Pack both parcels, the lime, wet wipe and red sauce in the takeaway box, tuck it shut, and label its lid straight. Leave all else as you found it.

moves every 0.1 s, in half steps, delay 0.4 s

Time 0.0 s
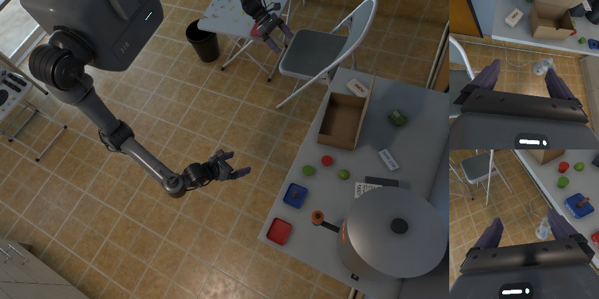C562 R458775368563564544565487425094e355718379 L512759495556565449442487420094e411683562

hold
R503498497489488493500 L510492484500512500500
R510492494472472482500 L522478458500530497500
R518488487456458472500 L537464435502542496500
R520486486446450467500 L541462424500548497500
R520484483445446465500 L544464419500546497500
R521484485445444465500 L546466418503538497500
R518486485444444464500 L546470415503530497500e592514454
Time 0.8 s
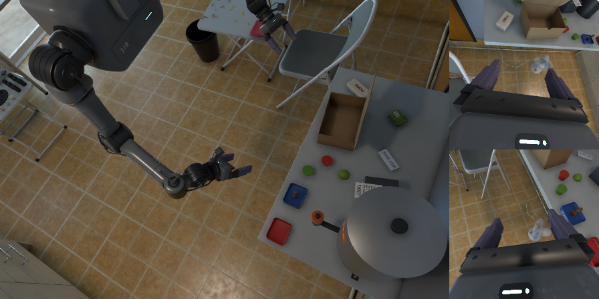C562 R459774367563564544573470439094e355718377 L515756489549564441430488429094e418682563

R517486486444444464500 L546476415503524497500e580524443
R517484486443444466500 L545480413503518497500e574524436
R521482485443444466500 L549480415505512496500e569522430
R520484486445442465500 L549482412506510498500e563522426
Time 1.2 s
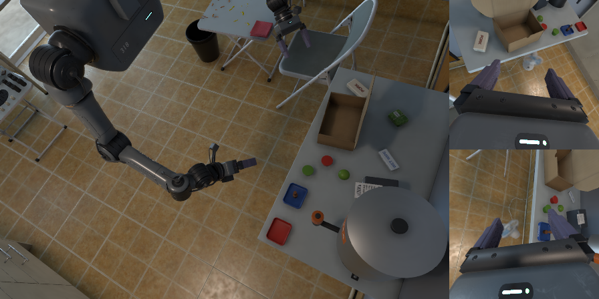C562 R464770363563566542574434492094e354716368 L525748470529564429411491455094e442680560

R517486486445442465500 L545484410506506498500
R515484487445442465500 L541484409506502498500
R517484489445442465500 L538486408507500496500
R517484486446442464500 L535490411507500496500
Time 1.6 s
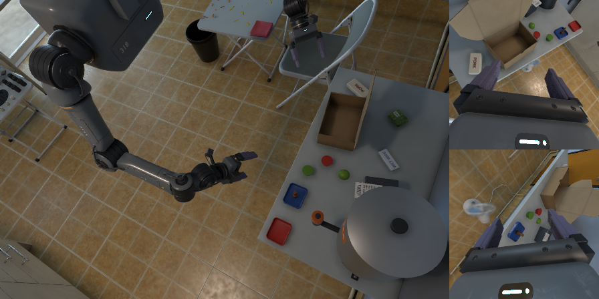C562 R468767360562567541545427551094e355713358 L536744451522566428406494466094e459685546

R517484486448442465500 L532492416506498498500
R515484487446442467500 L528494430
R514484488445442465500 L522498448502498499500
R514484488446442464500 L513500468502498499500
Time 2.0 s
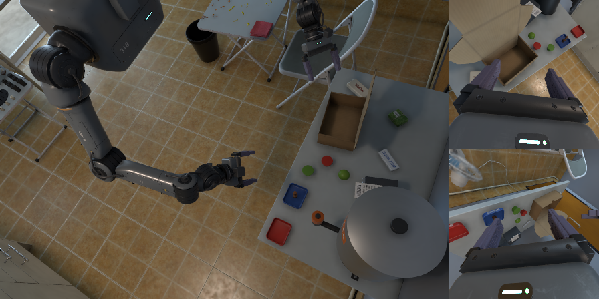C562 R472764358563567540495452588094e356709348 L545741431521569431405498468094e472689528

R514484488448442465500 L503500487
R514482488446442467500
R514482488446440467500
R513484487446440467500
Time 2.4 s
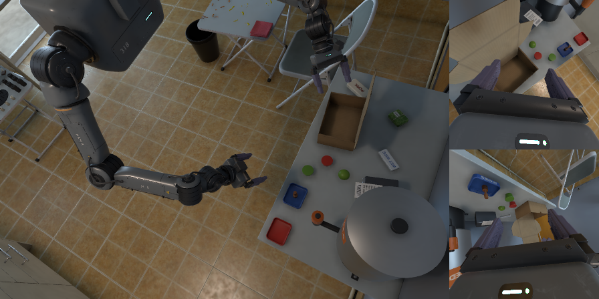C562 R475760355562567540447498585094e359704338 L550740417523571433406499467094e479688514

R514482486448440465500
R513482487448440465500
R513482487446440467500
R511482488446440467500
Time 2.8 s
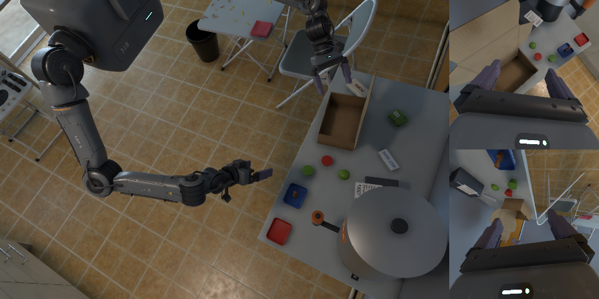C562 R479756352561567541422543545094e362698330 L550740416523571433406500467094e479688512

R511482488448440465500
R513482487448440465500
R513482487448440465500
R513480487448440465500
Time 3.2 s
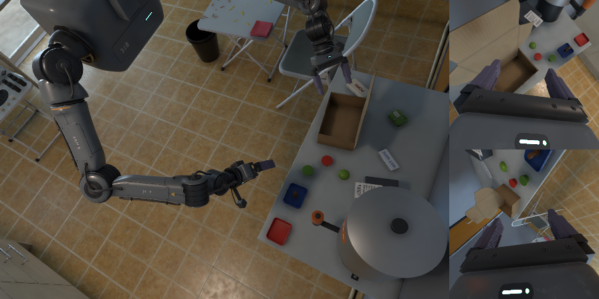C562 R481752349560569541430570485094e366692324 L550740416523571433406500467094e479689512

R511480488448440465500
R513480487449440467500
R511480485449440467500
R510480487449440467500
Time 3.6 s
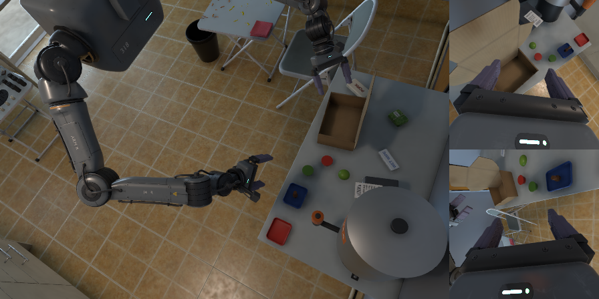C562 R484748346559569541470567432094e370685319 L550740416523571433406500467094e479689512

R509482489452442467500
R511484491458452472500
R508488491469464479500
R503492495483478488500
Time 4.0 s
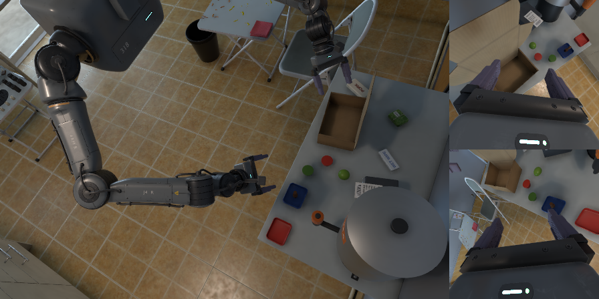C562 R487744343558570541522534409094e373678314 L550740416523571433406500467094e479689512

R502498499493492495500
R501500502499498498500
hold
R500500500
